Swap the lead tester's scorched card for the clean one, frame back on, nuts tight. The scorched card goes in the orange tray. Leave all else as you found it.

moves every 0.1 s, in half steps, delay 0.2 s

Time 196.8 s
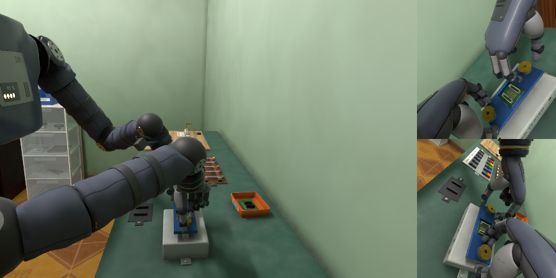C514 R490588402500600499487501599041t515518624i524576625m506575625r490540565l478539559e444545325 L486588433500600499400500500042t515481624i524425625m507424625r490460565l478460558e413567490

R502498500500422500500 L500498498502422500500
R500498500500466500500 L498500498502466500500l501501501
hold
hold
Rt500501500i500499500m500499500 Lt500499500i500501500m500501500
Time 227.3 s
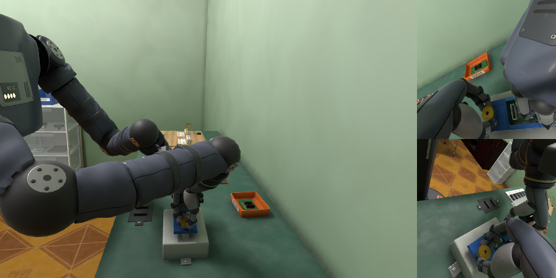C514 R491589403500600499458501591018t515530624i524563625m506565624r490541562l479540556e447543329 L486589432500600500404500470018t517469624i524437625m505436624r490460562l479460556e421563491

R500500500500606500500t505531487r500500497l500500498 L500500502498608500500t501470487r500500497l500500498
R500500502500604498500t505529488i498486495l500500498e441548477 L500500500498604500500t500472488i498513495m500512495l500500498
R500500502500602498500r500501497l500501498 L500500500498602500500t500473489i498513496r500499498l500499498
R500500500502600500500t505527490i498487496m499487495e454552519 L500498500498600500500l500499498
R500500500500596500500t505526490i498489496l500501499 L500498500498598500500t499474490r500499499e539442522
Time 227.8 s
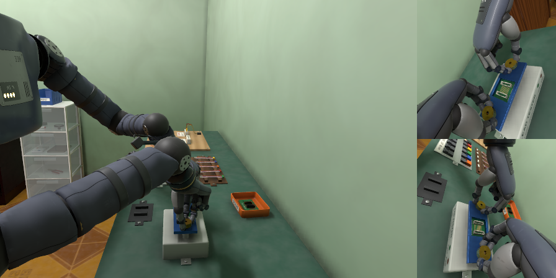C514 R490589403500600499552500586018t514530624i524563625m506565625r490541558l479540552e432553319 L486589433500600501422499563018t518469624i523436625m506436624r490460558l479460553e421548513

R500500500500596500500t506524491m500488495r499501499l500501499 L500500500498596500500t497474490m500511496r499499499l500499499
R502500500500598500500t508522492i498490497m500489496 L500500498500596502500t494475490m500510496
R502500500498600500500t510521493i497491497m500490496r500501499 L498500498500600502500t491476490m500508496r499499499
R502500498498588500500t511520493i497492497r500501499 L496498497498588500500t489478491i499514495m500507497r500499499
R500500498498550500500t513519494m500490496 L496498499498550500500t487479492m500506498r500498499
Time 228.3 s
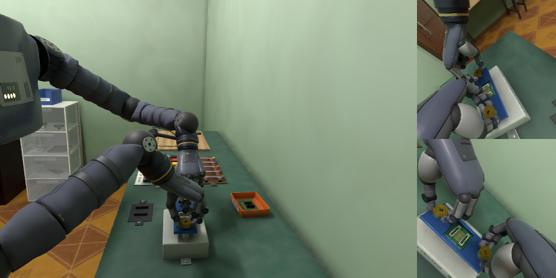C514 R490589403500600501599500513017t509531623i525562625m506565625r490542556l478542551e425566334 L487589433500600501501499600017t524468624i523434626m506438624r490458557l478458551e433538511

Rt514518494 L498498498500518500500t487478491m501508497
Rt514520493i498490497 L494498497
Rt514522492
Rt514524491i497488496m500489496
Rt512521493i497489497m500491497 Lt491476490
R500498502500508500500t505509498i499495499m500496499 L494498497500510500500
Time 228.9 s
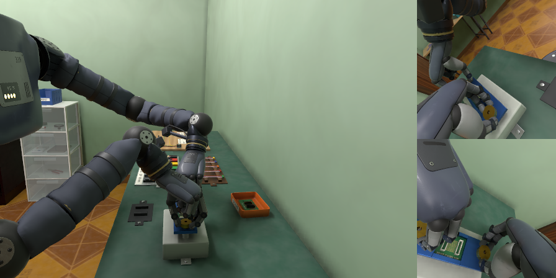C514 R490589403500600500600500491017t510531623i524563625m506564624r490543556l478542551e424567340 L487589433500600500523500597017t519469624i524435625m505438624r490457556l478458551e437538507

R500498502500520500500t500499500i501500500m499500500 L496498497500520500500
R500500502500542500500t500498500i501502500m499502500 L496498499500542500500
R500500502500562500500t502497500i500504500m500503500 L494498499500564500500
R498498502500550500500t502497500i500505500m500504500e504500551 L492498499500552500500
R498498502498522500500t504491500i500509500m500509500r500500503l500499503 L492498499500524500500
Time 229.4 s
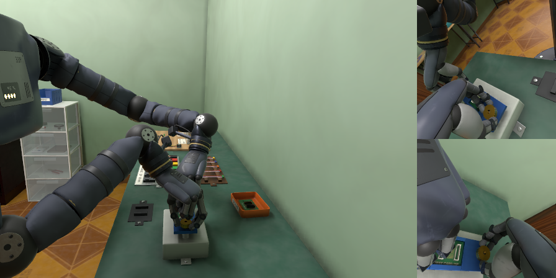C514 R491589403500600500593500463023t508527623i525565625m506566625r490543556l478542551e424569349 L488589433500600500549500587017t519469624i524434625m505438624r490457556l478458551e441536501

Rt504491500i499508500r500499504 Lt489476490i498516495m501505498
R496498501500500500500t504494501r500498507l501498506 L490498502502504500500t497477491i497518494m501505498
L496498501500500500500t502479493i497517495
Rr500500503l500500503 Lt506480494i497517495
Rt501500500r500500502l500500502 Lt513484495i498514496m499506497
